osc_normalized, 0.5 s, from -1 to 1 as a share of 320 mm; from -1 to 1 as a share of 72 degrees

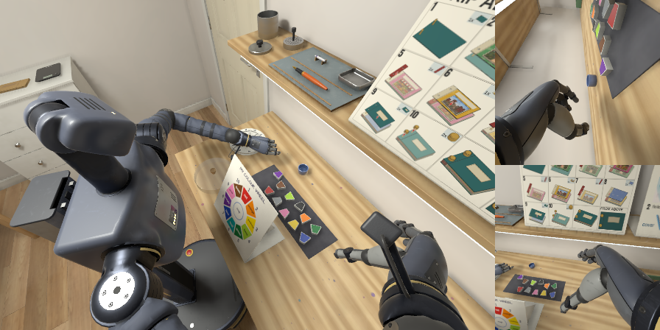R 526 -257 526, -8 57 -82, 99 15 0, 96, tips 15 -12 123, 21 106 124, 4 106 125, -13 107 122, -28 104 102. L 530 371 79, 74 24 -63, -49 83 -26, 32, tips 15 -14 124, 15 -79 126, 7 -43 74, -10 -40 66, -21 -39 60. Camera 331 -354 915, 5 63 -78, 98 -20 -10

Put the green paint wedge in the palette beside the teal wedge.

[0.000, 0.000, 0.000, 0.000, 0.000, 0.000, -1.00, 0.000, 0.000, 0.000, 0.000, 0.000, 0.000, 0.000, 0.000, 0.000, 0.000, 0.000, 0.000, 0.000, 0.000, 0.000, 0.148, -0.379, 0.001, -0.046, -0.031, -0.290, 0.33, 0.000, 0.000, 0.000, 0.000, 0.000, 0.000, 0.000, 0.000, 0.000, 0.000, 0.000, 0.000, 0.000, 0.000, 0.000]
